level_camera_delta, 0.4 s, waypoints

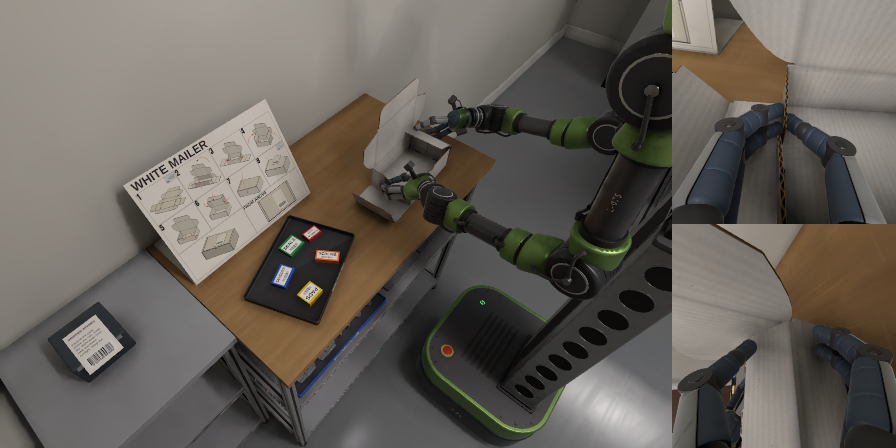R 273 844 1023, -91 40 2, 37 80 47, 63, tips 0 -39 145, 12 39 147, -12 42 146. L 156 889 839, -67 50 55, 63 0 78, 0, tips 0 7 144, 12 -7 147, -12 -7 146. Base. Camera 929, 1 79 61, 100 -1 0

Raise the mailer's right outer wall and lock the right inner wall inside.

R491513497528500477489t500505500i500495500m500492500 L501505501500500502500t500476486i500521490m500519489 B500500500
